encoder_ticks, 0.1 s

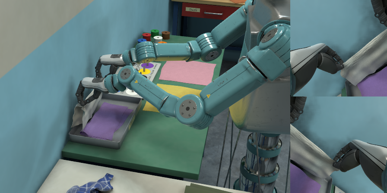R joints 42 7 -42 74 -17 -54 53, 658 -93 141, 45 -3 -89, 89 -5 45, 0, tips 15 35 123, 21 50 123, 3 46 124. L joints 46 12 -48 73 -8 -48 52, 669 99 141, 45 -2 -89, -89 5 -45, 0, tips 16 -41 123, 21 -53 125, 4 -42 123. Torso joints 389. Base. Camera 229 1361 917, 15 -86 -49, -98 -18 2
2529,2126,1573,2892,1851,1435,2651,0,15,35,123,21,50,123,3,46,124,2577,2190,1505,2875,1957,1505,2643,0,16,-41,123,21,-53,125,4,-42,123,389,0,0,2048

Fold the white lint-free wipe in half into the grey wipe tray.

2518,2122,1571,2872,1831,1458,2668,0,17,50,118,20,43,121,5,42,122,2564,2184,1507,2852,1936,1530,2656,0,17,-52,118,20,-44,121,5,-42,122,389,0,0,2048
